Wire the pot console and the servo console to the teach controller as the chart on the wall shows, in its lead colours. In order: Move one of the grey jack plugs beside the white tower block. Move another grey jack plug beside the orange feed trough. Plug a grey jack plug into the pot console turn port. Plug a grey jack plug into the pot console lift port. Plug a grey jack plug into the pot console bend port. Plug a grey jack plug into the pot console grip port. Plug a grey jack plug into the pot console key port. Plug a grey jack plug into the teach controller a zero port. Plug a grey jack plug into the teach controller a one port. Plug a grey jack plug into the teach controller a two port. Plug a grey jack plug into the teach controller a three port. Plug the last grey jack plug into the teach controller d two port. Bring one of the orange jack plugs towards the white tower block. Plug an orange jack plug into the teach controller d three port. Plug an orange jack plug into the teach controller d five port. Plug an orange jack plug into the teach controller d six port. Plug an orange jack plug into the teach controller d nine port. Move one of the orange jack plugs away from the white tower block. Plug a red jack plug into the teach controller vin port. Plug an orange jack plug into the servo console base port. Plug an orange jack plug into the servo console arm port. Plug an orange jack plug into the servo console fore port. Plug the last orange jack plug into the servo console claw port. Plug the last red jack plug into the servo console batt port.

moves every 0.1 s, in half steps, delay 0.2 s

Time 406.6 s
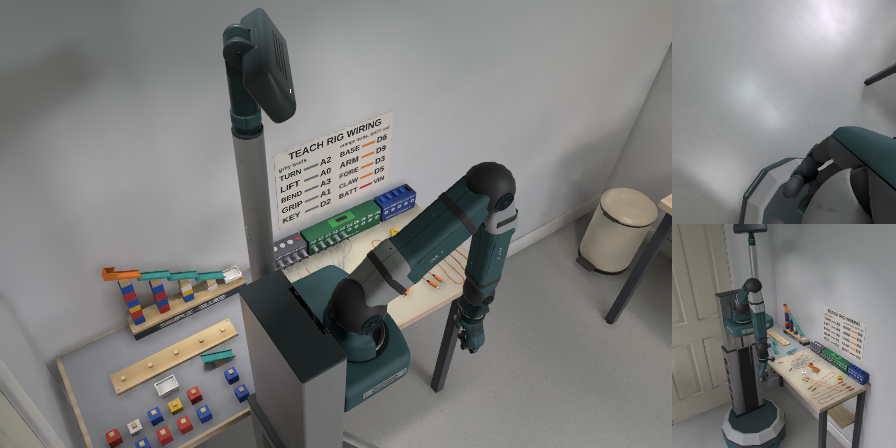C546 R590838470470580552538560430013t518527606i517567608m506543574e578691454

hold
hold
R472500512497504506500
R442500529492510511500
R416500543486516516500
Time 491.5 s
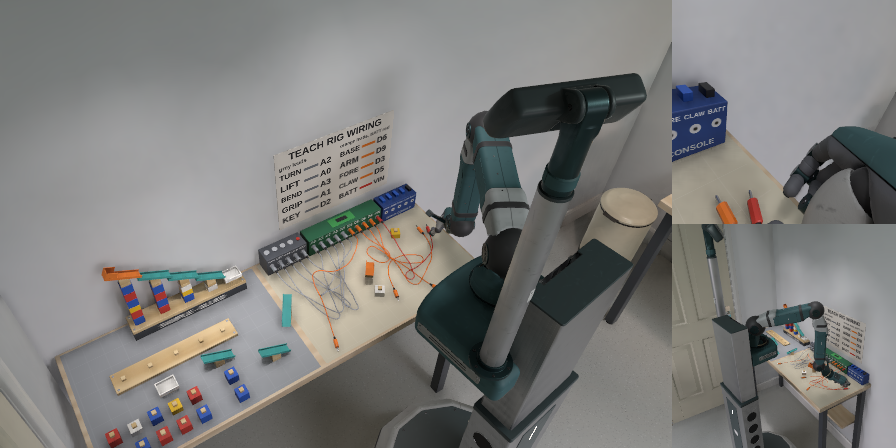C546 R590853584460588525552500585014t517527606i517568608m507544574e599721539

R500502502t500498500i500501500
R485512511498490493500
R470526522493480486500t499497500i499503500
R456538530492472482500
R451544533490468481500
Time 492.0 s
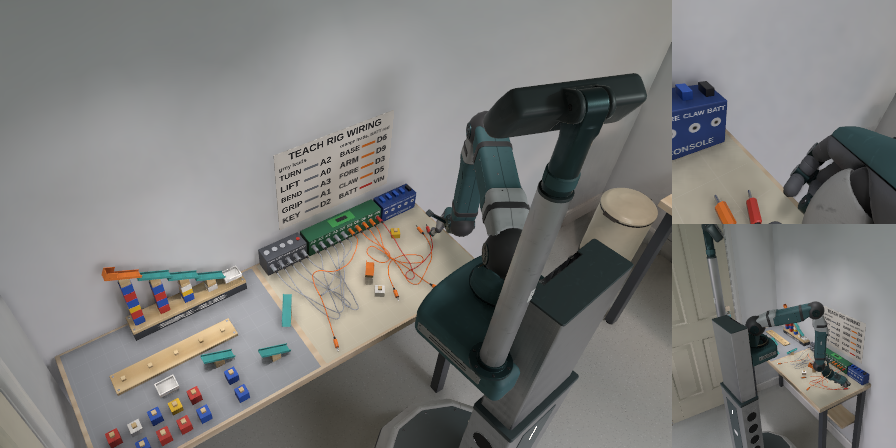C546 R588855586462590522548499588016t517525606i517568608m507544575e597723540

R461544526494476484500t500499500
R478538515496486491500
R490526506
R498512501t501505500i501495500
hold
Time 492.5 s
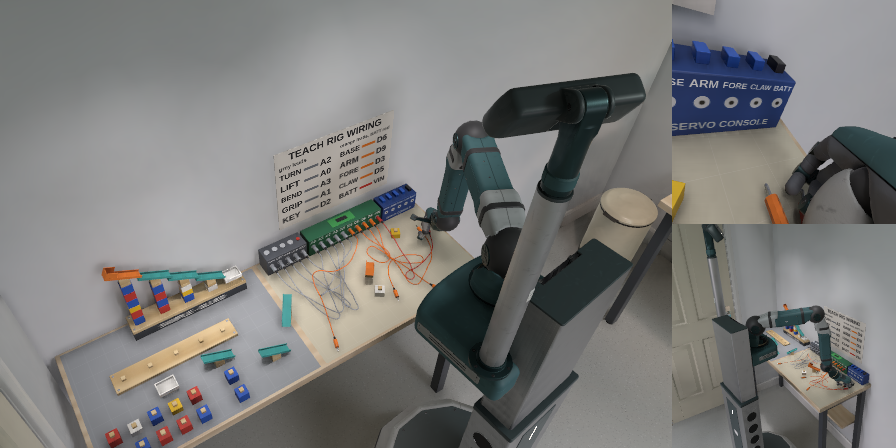C546 R580866592470595509530500596019t517523606i517571608m507544575e592731541

R502504499i501495500
R504504501i500495500
R506502499i500495500
Rt499502500i500495500
Rt500503500i501495500
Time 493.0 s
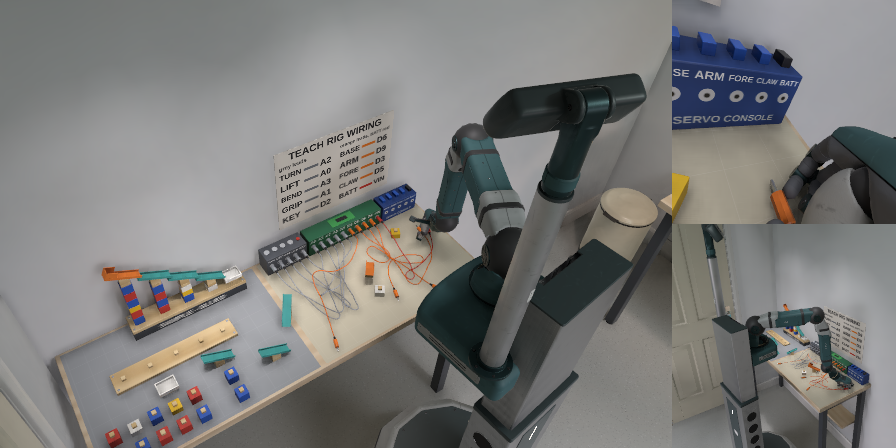C546 R580867592470595509530500596011t518528606i518564608m507544574e592731541

Rt500504500i501495500
Rt500499500i501495500
Rt500502499i500497498m500500499
Rt500509496i501493495m500500497
Rt501515493i502489492
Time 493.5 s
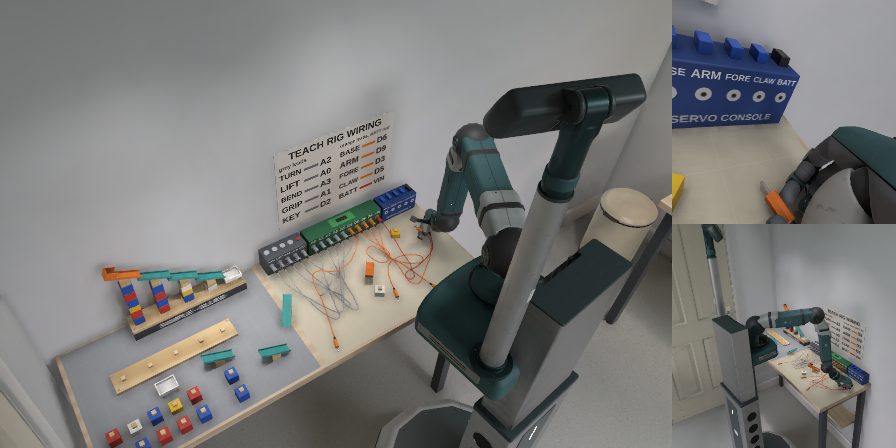C546 R581867592471595509530500596006t518530606i519557608m507544574e592731541

R500498500t501514493m500500497
Rt502512495i502489495m500500497
Rt501508498i501491497m500500497
Rt501503500i501495499m500500497
Ri501494497m500500497
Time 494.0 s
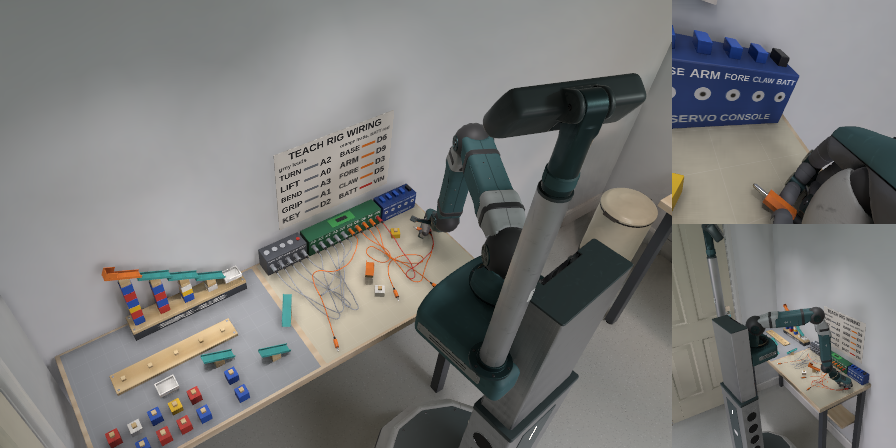C546 R581867591471595509530500595000t517535605i519556607m507544569e592731541

Rt501504498m500500497
Rm500500497
hold
Rm500501498
R500498498
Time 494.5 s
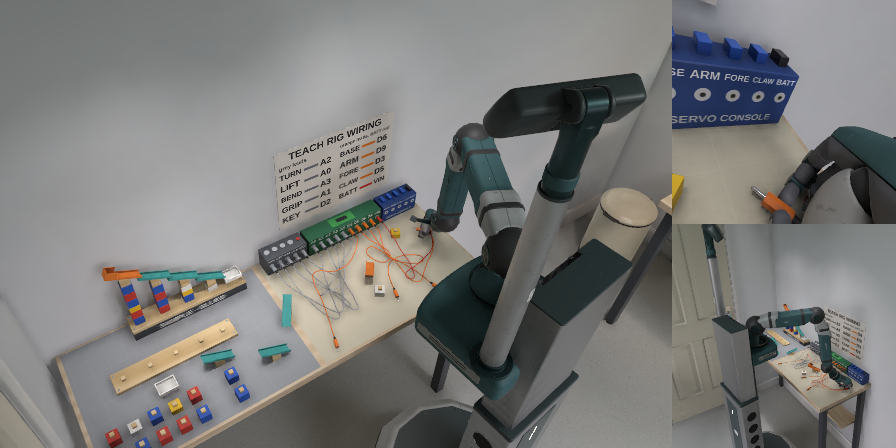C546 R581867591470595509530500595000t518535605i519556608m507544565e592731541

R500496498
R500488500
R498464500
R496440499498502501500
R486430499491510510500
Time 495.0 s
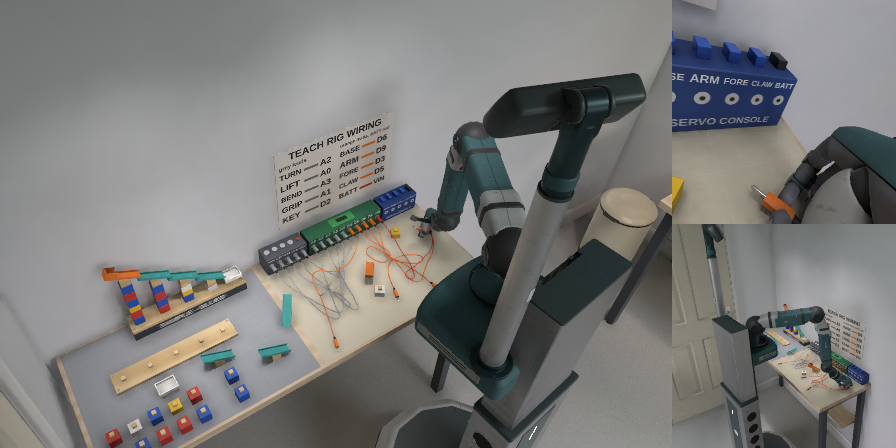C546 R580861591470595509530500595000t518535605i519556608m507545564e592728540

R474436496484518517500t501505498i501493496m500500499
R466460494476528523500
R464482495471536526500
R464496495469540525500t502507497i502491495
R465500493470542524500t502508496i502490494
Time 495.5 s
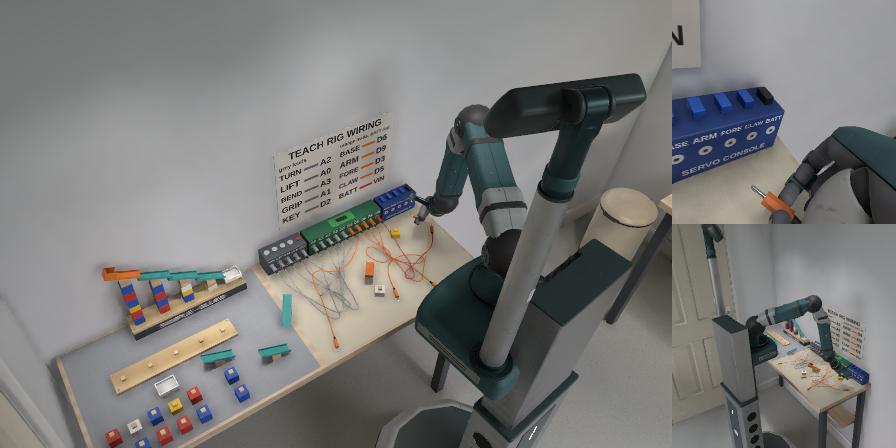C546 R573850590454589501549524584000t518535605i519556608m507545563e589714537

R463500491468542521500t502507497i502492495
R461502493469542517500t502508496i502491494
R457506498472540514500t502507497i502492495
R458516504475534508500t501508496i501490494
R463530518485518504500t502510495i502489493
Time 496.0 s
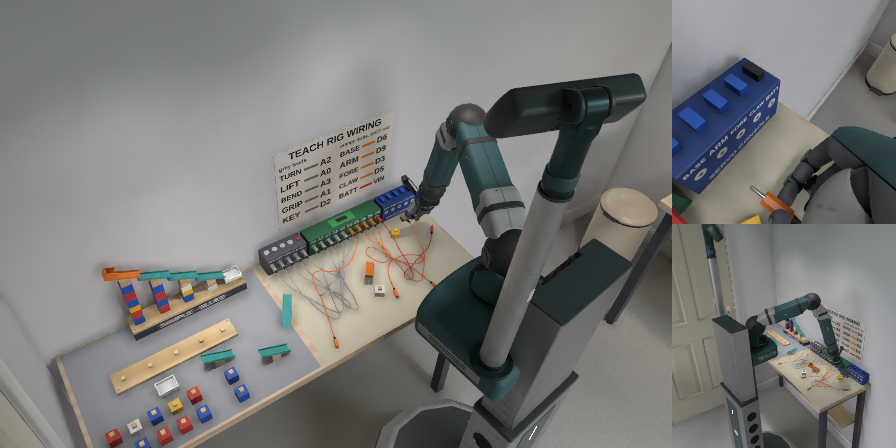C546 R563851588441581499568550554000t518535605i520555608m507545563e583714536

R471538528t502511494i503488492
R483526521t502513493i503487491
hold
Rt502513494i503486492
Rt501508497i502490495
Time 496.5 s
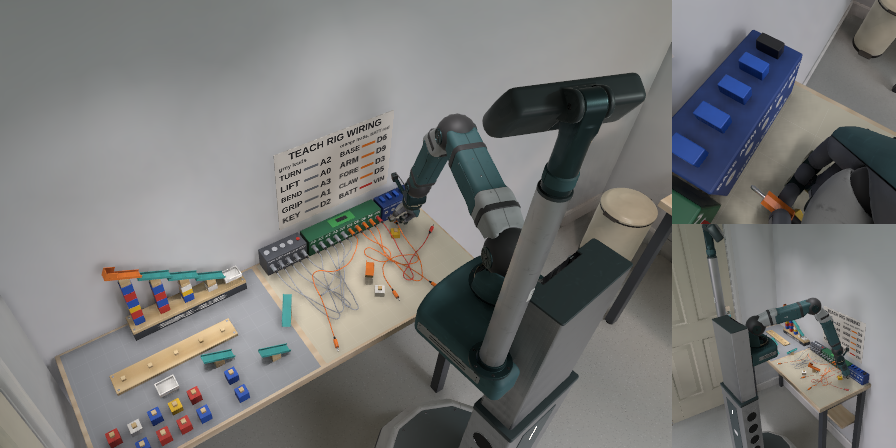C546 R557857592439579498570555545000t518535605i519555607m507545563e579722537

Rt501506498i501492496
R499502504499496498500
R498504510493486494500
R495504513490480491500
R491502519491484494500
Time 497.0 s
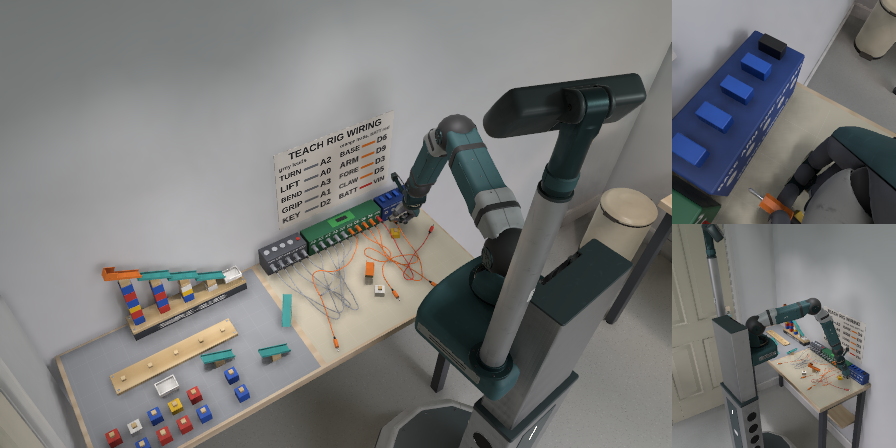C546 R556857593441581492569555548000t518535606i519555608m507545563e579723537

R487502520497490497500
R488502518
R490500514500498500500
Rt502508497i502492495
Rt503509496i502490494
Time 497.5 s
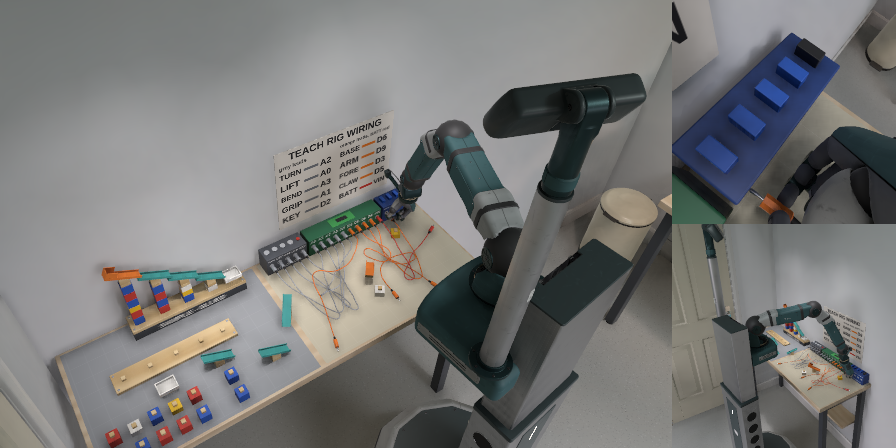C546 R554858597444581485567555550000t517535606i519555608m507545563e579727538

Rt503511494i502489493
Rt503513493i502487492
R497498503t504515492i503485490
R503498495t504516491i501484489
R510498486
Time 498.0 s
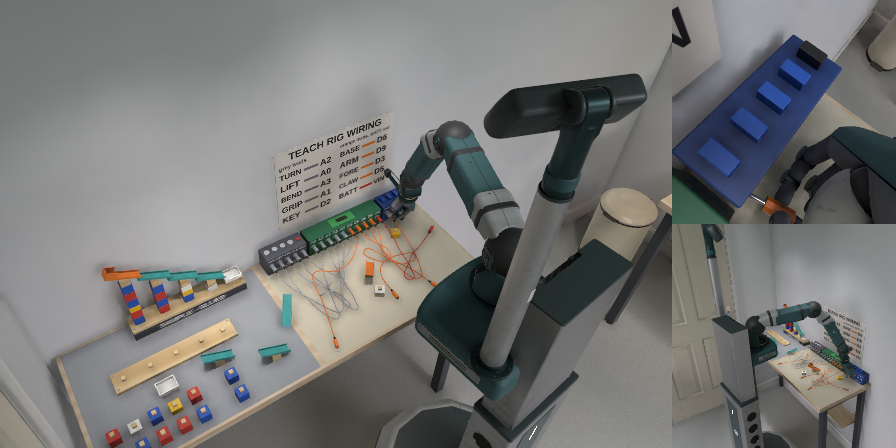C546 R554858597444581486566555551000t517535606i520555608m507545563e579727538

R515500481500502500500i503486490
R512498482t503511494i502490493
R507500489t502507497i501493496m500501499
hold
hold
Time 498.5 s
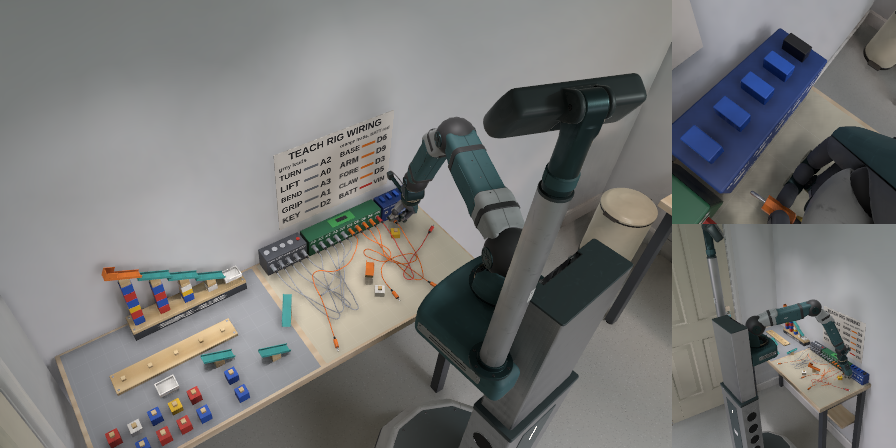C546 R556858593444581486567555550001t518534606i519555608m507545562e579724538

hold
hold
hold
R499498506506502501500
R497494512509504504500
